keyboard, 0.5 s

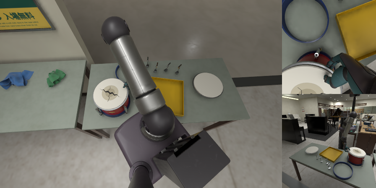R -115 837 476, -76 58 -30, 54 82 21, 20, tips 15 29 124, 24 64 126, 6 64 125, -10 41 61, -21 40 55. Base. Head -33 63. Camera 1020, 0 90 45, 100 0 0

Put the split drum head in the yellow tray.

> a18 r43 s7 k3 j7 x20 thumb 1 3 0 index 0 1 0 middle 0 -2 0 ring 0 0 -2 little 0 0 -1
